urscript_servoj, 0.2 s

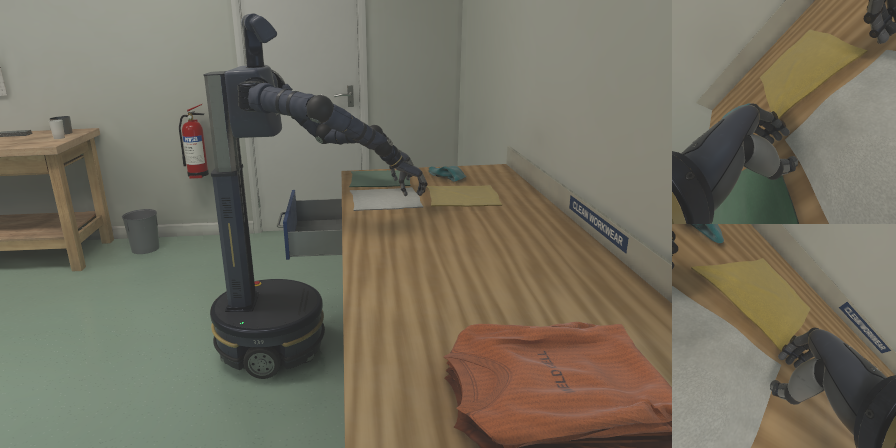R joints 86 39 -121 76 53 -27 62, 667 -249 861, 5 1 -100, 99 14 5, 36, tips 15 21 124, 21 72 125, 4 72 125, -13 73 122, -28 75 109. L joints 43 1 -48 70 5 -68 42, 643 -17 858, 6 0 -100, -99 9 -6, 36, tips 15 -22 125, 21 -72 125, 4 -72 125, -13 -73 121, -27 -75 109. Torso joints 749. Base. Camera 479 -2319 1490, -5 94 -34, 100 4 -4
servoj([1.4972, 0.6803, -2.1071, 1.3335, 0.9185, -0.4753, 1.0832]) # right
rq_move(160) # right
set_thumb([0.015, 0.021, 0.124]) # right
set_index([0.021, 0.072, 0.125]) # right
set_middle([0.004, 0.072, 0.125]) # right
set_ring([-0.013, 0.073, 0.122]) # right
set_little([-0.028, 0.075, 0.109]) # right
servoj([0.7420, 0.0242, -0.8459, 1.2249, 0.0917, -1.1923, 0.7397]) # left
rq_move(160) # left
set_thumb([0.015, -0.022, 0.125]) # left
set_index([0.021, -0.072, 0.125]) # left
set_middle([0.004, -0.072, 0.125]) # left
set_ring([-0.013, -0.073, 0.121]) # left
set_little([-0.027, -0.075, 0.109]) # left
set_torso([0.749])
set_base([0.000, 0.000, 0.0000])

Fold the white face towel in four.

servoj([1.4832, 0.6691, -2.1011, 1.3131, 0.9104, -0.4728, 1.0922]) # right
rq_move(159) # right
set_middle([0.004, 0.072, 0.126]) # right
set_little([-0.028, 0.076, 0.109]) # right
servoj([0.7660, 0.0060, -0.8404, 1.1605, 0.0993, -1.1610, 0.7328]) # left
rq_move(158) # left
set_thumb([0.015, -0.021, 0.125]) # left
set_index([0.021, -0.073, 0.125]) # left
set_middle([0.004, -0.073, 0.125]) # left
set_little([-0.028, -0.075, 0.109]) # left
set_base([0.000, 0.000, -0.0005])
